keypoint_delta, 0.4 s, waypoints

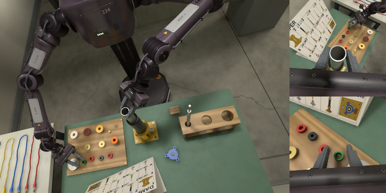R -608 972 46, 60 67 -43, -58 0 -81, 40. L -217 637 227, -58 66 -49, -63 2 77, 37. Base. Camera 1745, -19 89 40, 98 21 0

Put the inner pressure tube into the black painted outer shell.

R500500500499500500499500500 L501564498523500473476501530 B500500500
